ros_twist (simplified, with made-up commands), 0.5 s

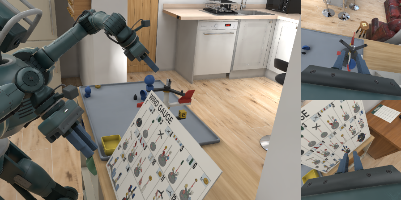R 403 -341 1045, 66 -12 -74, -17 -98 0, 16. L 549 102 1116, 65 21 -73, 29 -96 -2, 35. Base. Camera 541 -933 1450, 0 91 -41, 100 2 4

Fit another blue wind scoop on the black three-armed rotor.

right_twist: {linear: {x: 0.000, y: 0.000, z: 0.000}, angular: {x: 0.00, y: 0.00, z: 0.00}}
right_gripper: {position: 0.016}
left_twist: {linear: {x: -0.009, y: 0.178, z: -0.099}, angular: {x: -0.01, y: 0.01, z: -0.57}}
left_gripper: {position: 0.035}
cmd_vel: {linear: {x: 0.000, y: 0.000}, angular: {z: 0.000}}
